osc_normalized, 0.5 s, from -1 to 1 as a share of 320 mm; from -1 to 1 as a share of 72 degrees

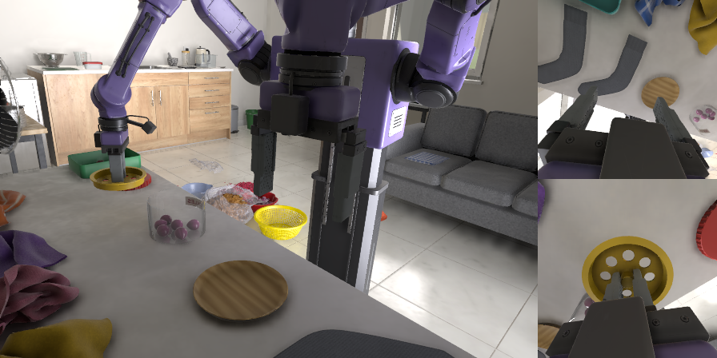R 452 -400 893, 0 -1 -100, -69 -72 0, 21. L 625 240 1074, 0 0 -100, 0 -100 0, 94. Base. Camera 963 430 1234, -77 -54 -35, -58 81 5

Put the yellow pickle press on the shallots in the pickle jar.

[-0.064, 0.402, 0.016, 0.000, 0.000, 0.000, 0.65, 0.000, 0.000, 0.000, 0.000, 0.000, 0.000, -1.00, 0.000, 0.000, 0.000]
